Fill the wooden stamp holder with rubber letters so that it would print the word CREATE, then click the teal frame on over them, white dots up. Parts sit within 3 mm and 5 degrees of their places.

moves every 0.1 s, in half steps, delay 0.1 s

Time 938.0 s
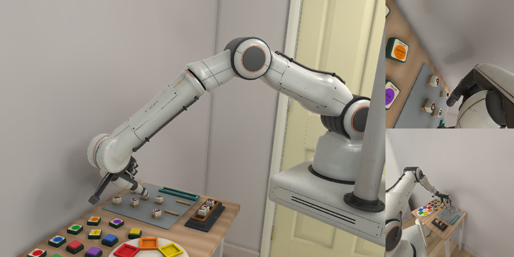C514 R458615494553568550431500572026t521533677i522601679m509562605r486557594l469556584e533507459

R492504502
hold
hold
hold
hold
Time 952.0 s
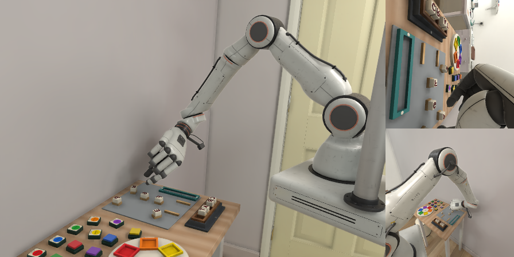C514 R465613518427568487518500402026t521534677i521600678m509562605r486557594l470556584e557488519

R451512508502536504500
R467512504502528504500
R482508503501516503500
R495504501501508503500
hold
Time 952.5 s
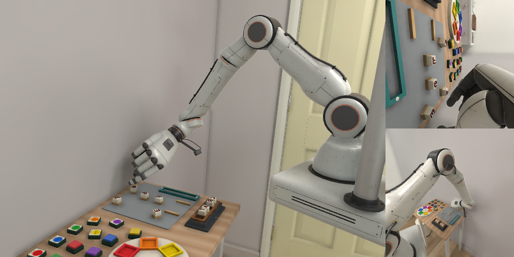C514 R454616521426567505493500400026t521534677i521600678m509562605r486557594l470556584e554488516

hold
hold
R502504501t501503500i500497500
R502512501t501505500i500495500
R503522502i500495500
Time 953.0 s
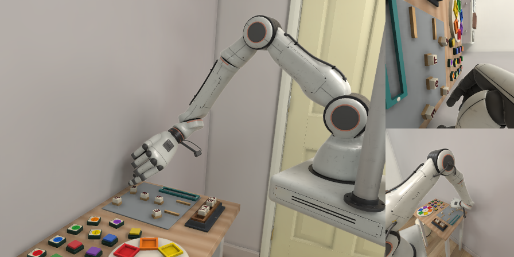C514 R454617521425566506493500400024t521535677i522599678m509562605r486557594l470556584e554489516

R503526502t500504500i500495500
R503526499t500505499i500494499m500500499r500500499l500500499
R503522499t500501500i500498500m500500501r500501500l500499500
R503514499t500504499i500496499m499500500r500500499
R502508501t500509498i501491498m500500496r500501496l501500497
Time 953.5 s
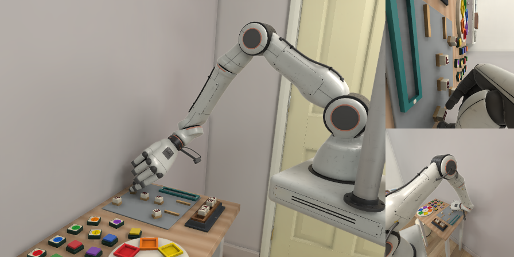C514 R454624521425566506493500400015t522541676i522592678m509562605r486557593l470555584e551493518

R502502501t499499500i499500500m500500501r500500501l501500500
Rt500496501m500500502r500500502l500500501
Ri499506501
Rt500498501
Rt500502500i500498500
Rt500506500i500496500
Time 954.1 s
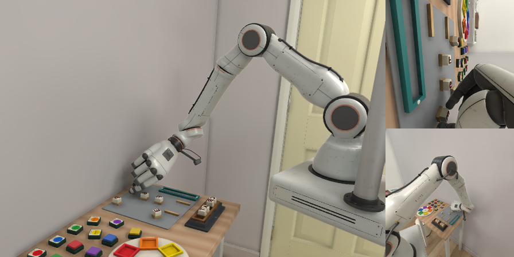C514 R454625521425566506493500400015t521540677i522593678m509562606r486557594l469555585e551494518

hold
Rt500504500i500496500
Rt500504500i501496500m499500500
Rt500504500i501496500
Rt500501500i499500500
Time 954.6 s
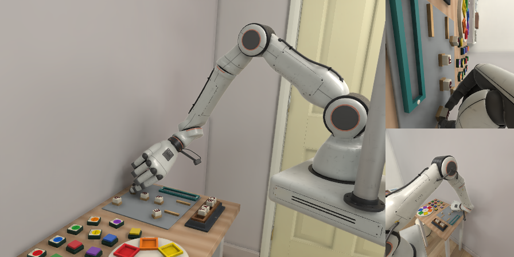C514 R454625521425566506493500400007t522547677i522588678m509562606r486557594l469555585e551494518

Rt500502499i500497499m501500499r500500499l501500499
Rt500506498i500493498m501499495r500500496l501501497
Rl501501496
Rt501507498i501493498m500500495r500500496l501501496
Rm500500495r500500496l501501496
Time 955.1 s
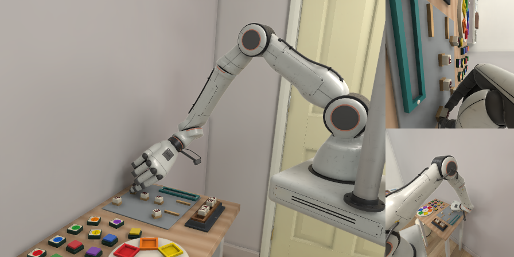C514 R454625521425566506493500400004t521548676i522586678m509561602r486557591l470556582e551494518

Rr500500496
Rm500500496r499501496l500501497
Rt500507498m500500496r499501496l500501497
R503496499
R503488499m500500496r500501496l500501497
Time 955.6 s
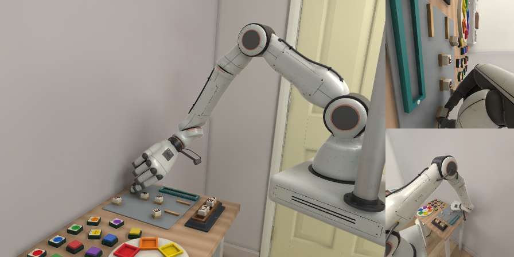C514 R454625521425566506493500400004t522548676i522586678m509562596r486558585l470558576e551494518

R503478499m500500496l500501497
R502470501
R503464499m500501497r500502498
R508464498500494500500
R518468494500488500500
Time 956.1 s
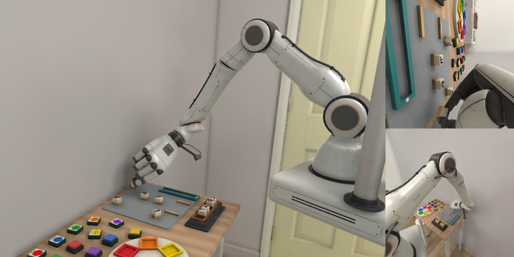C514 R454619521425566506493500400004t521548676i522586678m510562590r486559581l469559573e553490516

R531472491500478500500m500501500r499502499
R544474485500468500500
R560482478498462499500
R571490471498460499500
R576498467500462500500
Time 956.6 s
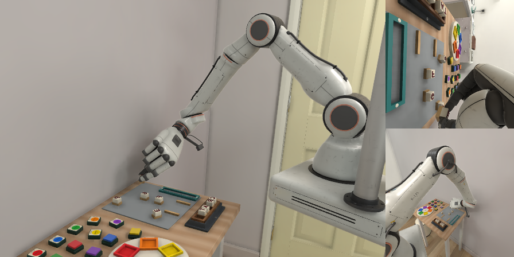C514 R464612517426566489516501401005t521548676i522586678m510564589r485561580l469559573e557487517

R576500467500462500500
R576500467498462499500
R578500468499460497500
R576500467501462498500
R575498466500462500500
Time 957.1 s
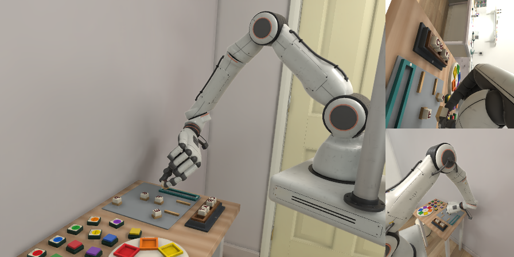C514 R485612507435566464549501413005t521548676i522586678m510564589r485561580l469559573e559485518

R575498466498460499500
R575500466499460497500
R576502464499460497500
R573502465501462498500
R560504471501462498500
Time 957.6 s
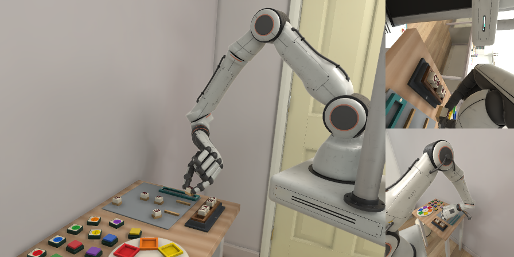C514 R506612496452566443577501436005t521548676i522586678m510564589r485561580l469559573e559483515

R547508477499462497500
R531512484498470499500
R519512488500482500500t502506498
R510514495501492498500
R507516497
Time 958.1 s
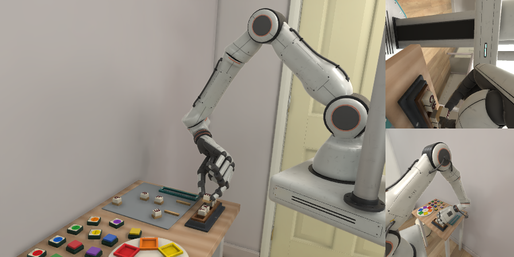C514 R517615490469567432592501460005t522548676i522586678m510564589r485561580l469559573e556484512

R503514499
R502510501
hold
R503500499
hold
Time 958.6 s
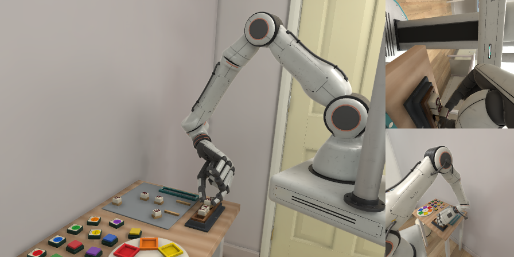C514 R518619490471567432592500461005t522548676i522586678m510564589r485561580l469559573e554486513

hold
R502500501500498500500
R499502502499494502500
R499506502
R502508501500498500500
R503510499t500506499
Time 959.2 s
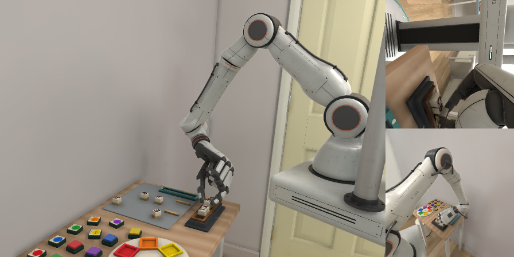C514 R518619490472567431593501463005t522548676i522586678m510564589r485561580l469559573e553488513

R501510498
R503506499
R502502501
hold
R503500499
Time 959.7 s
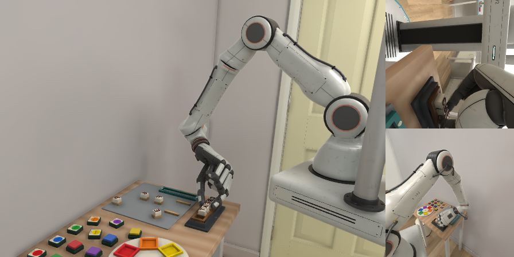C514 R518622490472567431593501464005t522548676i522586678m510564589r485561580l469559573e552489514

hold
hold
Rt500505499i501495499
R503502499t500502500i500498500
Rt500499500i500501500
R501500498t500499500i500502500
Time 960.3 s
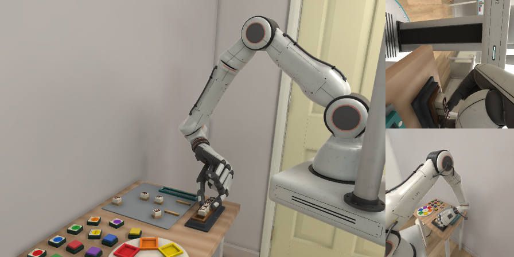C514 R518622490472567431593500463006t522547677i522586678m510564589r485561580l469559573e552489514

R501498498t500498500i500503500
R503492499t500498500i500503500
R503482499t500494500i499506500m500499502r500499502l500499502
R503474499t500489500i499511500m500501505r500500505l501498505
R503472499502504501500m500499506r500497508l500498504
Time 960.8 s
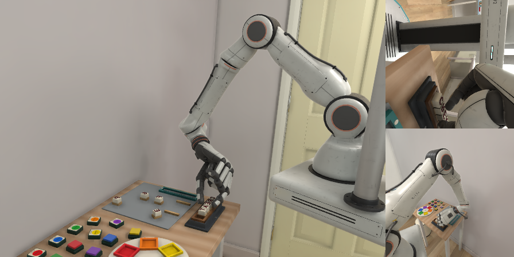C514 R517619490472567431593501463014t522542677i522592678m510563590r486561581l469558574e553488513

R501476498500512500500m499499511r500499504l501498508
R502478497500522500500r500496506
R500482496500532500500m499502505r500498507l501499506
R497488493500536500500t500499500m500500503r500498505
R492494493500536500500m500500503r500500503
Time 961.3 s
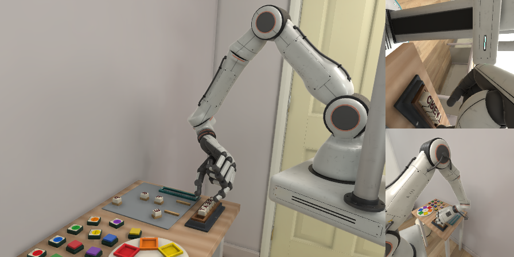C514 R516614490459568438584501446026t522534677i521600678m509563602r486556592l469555583e559481512

R489496491500536500500
R486498492500536500500m500500502r500501501
R483498490500536500500
R481498489500536500500
R479496488499536502500
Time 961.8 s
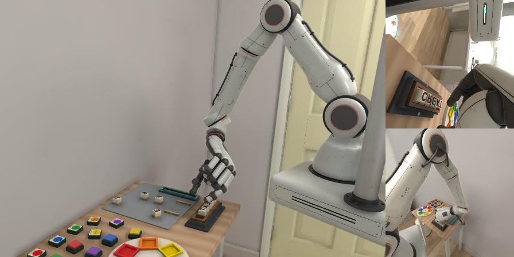C514 R511614488441568456560501420026t522534677i521600678m509562605r486557593l470555584e565476511

R475496487499536502500
R473498486500536500500
R476498486500534500500
R476498486500536500500
R473498486499536502500
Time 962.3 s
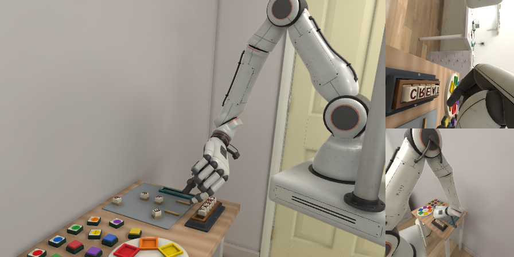C514 R503613486430569479530501405026t522534677i521600678m509562605r486557594l470555584e569472507

R472498485499536502500
R473498486499536502500
R474496484499534502500
R473496483500534500500
R470498484500536500500
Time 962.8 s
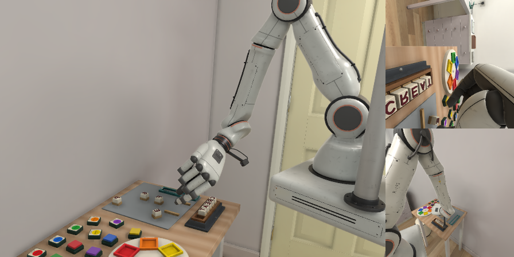C514 R494613483428569503496500400026t522534677i521600678m509562605r486557594l470555584e570468500

R469498486499536502500
R471498487499536502500
R469496486501536503500
R472496485501534503500
R473496486500534500500
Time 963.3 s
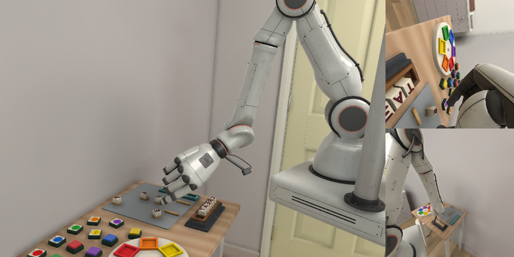C514 R486613481434569528461500408026t522534677i521600678m509562605r486557594l470555584e568467489

R475496487500536500500
R475496487501536503500
R478498487501536503500
R481500489501536503500
R485504491502534501500
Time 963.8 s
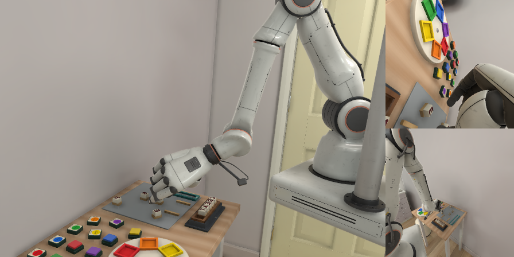C514 R480613479447570548432499426026t522534677i521600678m509562605r486557594l470555584e566467477

R488508493500534500500
R490510494500526500500
R494508494502516501500
hold
hold
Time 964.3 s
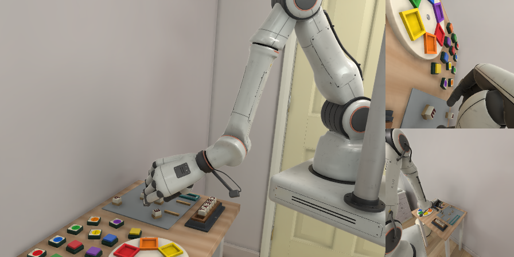C514 R478616478461571558417499445026t522534677i521600678m509562605r486557594l470555584e563470468

hold
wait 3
R501500503
hold
hold
hold
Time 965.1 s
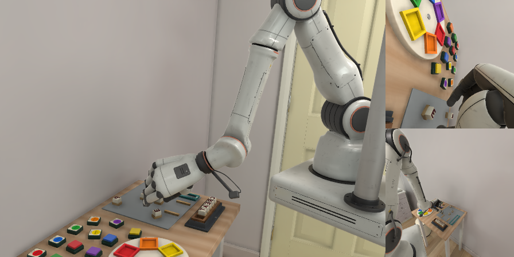C514 R478616478460570559417499444026t522534677i521600678m509562605r486557594l470555584e562470468

R502504501t500503500i500498500
R502512501t500505500i500495500
R502522501t500505500
R502528501t500504500i500495500
R502528501t499500500i500499500
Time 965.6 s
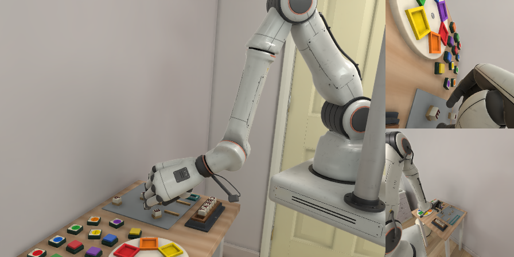C514 R478620478460570559417499444019t522539677i522596678m509562605r486557594l470555584e560472467

R502524501t500506499i501494499m500500499r500500499l501500499
R502514501t500501500i500498500m500500501r500500501l501500500
R502508501t500504499i500496499m499500500r500500499
Rt500508498i500492498m500500496r500501496l500501497
Rt499500500i499500500m500500501r500500501l500500501
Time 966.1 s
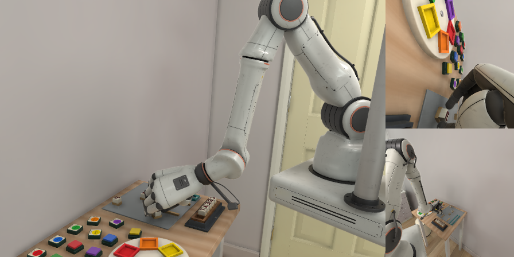C514 R478625478460570559417499444013t522543676i522592677m509562605r486557593l470555584e554476467

Rt500502500i500498500m500500499r500500499l500500499
Rt500494501i499504501m500500503r500500503l500500502
Rt500499501i500500501r500500501l500500501
Rt500502501i500498501
hold
Rt500505500i500494500
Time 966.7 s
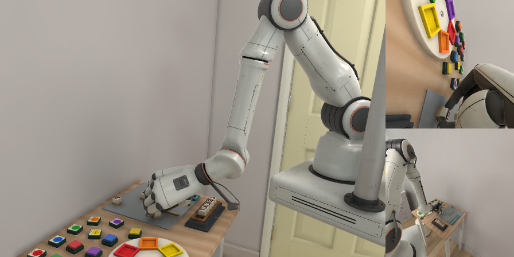C514 R477625478460570559417499444010t521545677i522590678m509561605r486557594l469556585e554476467

Rt500505500i500494500
Rt500505500i501494500
Rt500503499i500497499
Rt501506497i501493497m500500497r500500497l501500497
Rt501508497i501492497m500499495r500500496l501501496
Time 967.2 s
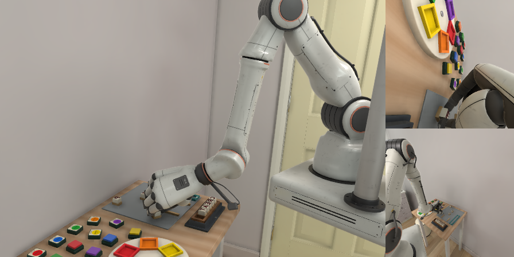C514 R477625478460570559417499444005t521547677i522586679m509561605r486557594l469556585e554476467

Rt500509498i501492498r500500496
Rt501509498m500500495r500500496l501501496
Rm500500495r500500496
Rt501508498r500501496l501501497
R502496501m500500496r500501496l500501497
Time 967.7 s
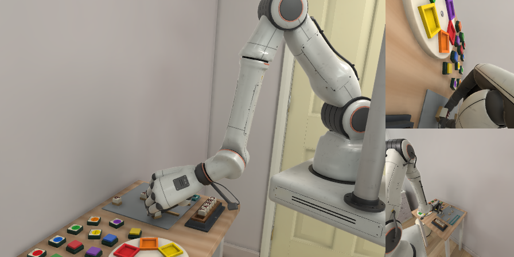C514 R477625478460570559417499444004t521548677i522585678m509561597r486557587l470557578e554476467

R502490501m500500496r500501496l500501497
R502480501
R503470499m500500496r499501496l500501497
R503464499
R504466500500496500500m500501497r499502498l500501498
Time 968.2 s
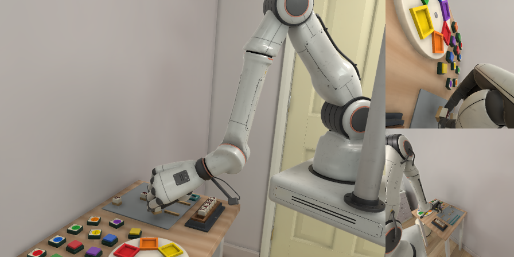C514 R478620478460570559417499444004t521548677i522585678m509562592r486558581l469559574e558473467

R505470503500488500500
R509470505500476500500m500502498r500502499
R514474504500466500500
R517484503499462502500
R519494504498462499500
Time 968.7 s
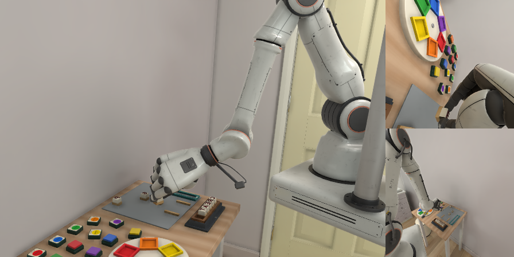C514 R479612478448570550430500428005t521548677i522585678m510564589r486560580l469559572e566467473

R521498504498462499500
R524500503498462499500
R527500502498460499500
R528500503498460499500
R530500504498460499500
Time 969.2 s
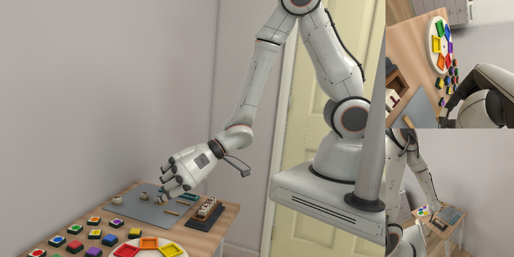C514 R484612477434570529460500408005t521548677i522585678m510564589r486561580l469559572e569466484

R528500503498460499500
R528500503498462499500
R529502501498462499500
R529500501498462499500
R528500503499462497500
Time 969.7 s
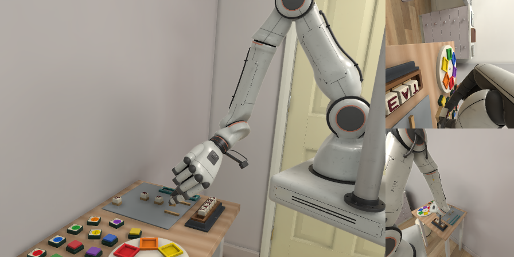C514 R492612477428569503496500400005t521548677i522585678m510564589r486561580l469559572e569467494

R527500502499462497500
R527502502499460497500
R527500502500460500500
R527500502500462500500
R528500500499462497500
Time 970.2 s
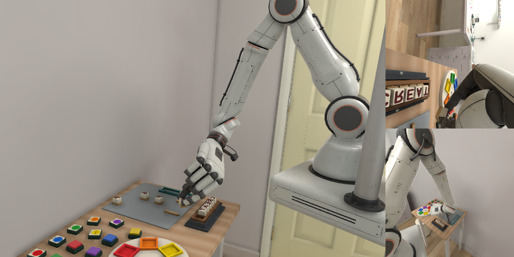C514 R499612476432569477532501405005t521548677i522585678m510564589r486561580l469559572e568470500

R525500501499460497500
R523500500501460498500
R523500500501462498500
R522500499501462498500
R519500500500460500500
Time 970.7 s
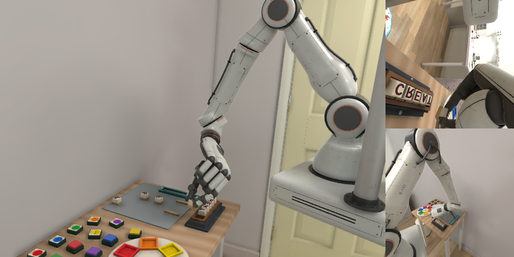C514 R507612475445570455564501423005t521548677i522585678m510564589r486561580l469559572e564473503

R514502499500460500500
R509502501501462498500
R507504500501462498500
R506508501500462500500
R504512500500472500500
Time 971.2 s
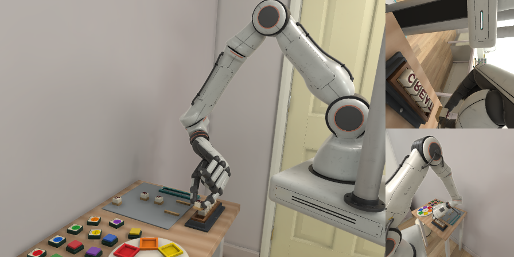C514 R510613475465571438587501451005t521548677i522585678m510564589r486561580l469559572e557479503

R503512499500484500500
R503514499500492500500
R503516499
R503514499
R503510499
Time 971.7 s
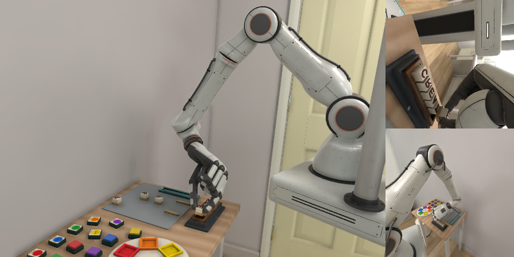C514 R511617475473570434593501462005t521548677i522585678m510564589r486561580l469559572e551484503

hold
hold
hold
R504500500
R503502502
R502506501500498500500
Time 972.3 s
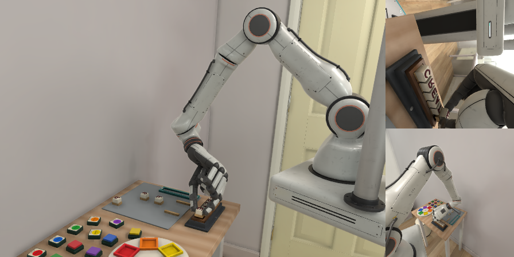C514 R511619475472571435592501462005t521548677i522585678m510564589r486561580l469559572e551485503

R502508501
R503508499
R503508499
R503506499
R502504501
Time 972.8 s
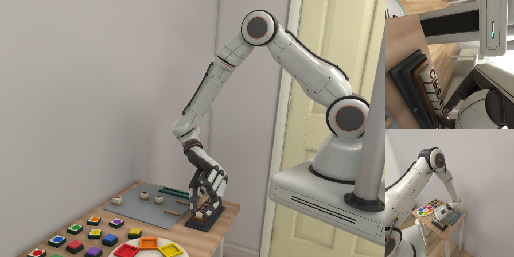C514 R511621475473571434593501463005t521548677i522585678m510564589r486561580l469559572e549486503

hold
hold
hold
Rt502506499i501495499
Rt500491502i499512502m500499502
Rt501473504i499525504m500500503r500499502l501499502
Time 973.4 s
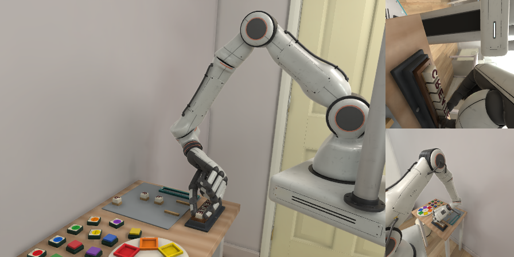C514 R511622475473571434593501463006t521548677i522586679m510564589r486561580l469559572e549487504

Rt499458503i498547501m499500508r500498505
Rt500452498i499547496m499499509r500497510l501499506
Rt501467496i501535494m499500509r500498507l501497509
Rt500477495m500500508
Rt500489497m500499506r500500503l500498505
